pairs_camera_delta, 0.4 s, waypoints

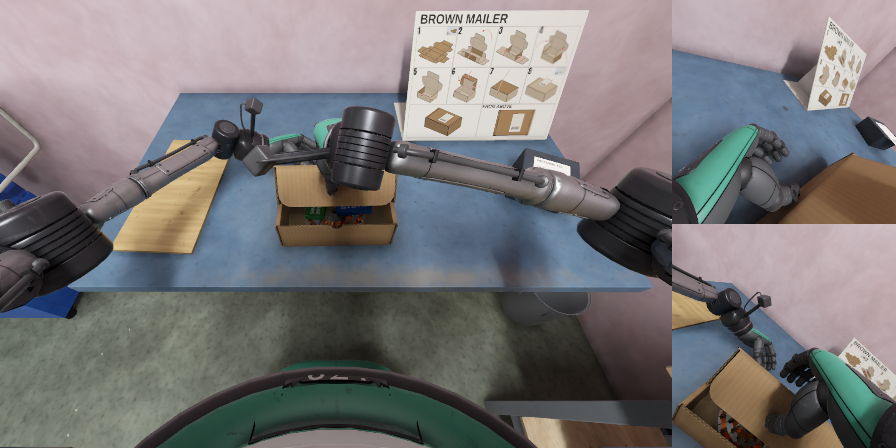R -14 -93 469, -4 36 93, -15 -92 35, 55, tips 15 10 125, 21 80 125, 4 80 125, -13 81 121, -28 83 109. L -37 -144 651, 81 55 20, -29 68 -68, 41, tips 15 -19 125, 21 -75 126, 4 -75 125, -13 -76 122, -28 -78 109. Base. Head 0 52. Camera 1333, 0 -55 -83

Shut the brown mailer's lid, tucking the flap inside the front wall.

R: position x=+1 y=+22 z=+21 rotation rx=+8.2 ry=-1.0 rz=+0.5 grip=-4 thumb thumb_x=+0 thumb_y=+4 thumb_z=-1 index index_x=+0 index_y=+0 index_z=+0 middle middle_x=+0 middle_y=+0 middle_z=+0 ring ring_x=+0 ring_y=+0 ring_z=+0 little little_x=+0 little_y=+0 little_z=+0 | L: position x=+0 y=+0 z=+1 grip=-1 thumb thumb_x=+0 thumb_y=+0 thumb_z=+0 index index_x=+0 index_y=+0 index_z=+0 middle middle_x=+0 middle_y=+0 middle_z=+0 little little_x=+0 little_y=+0 little_z=+0
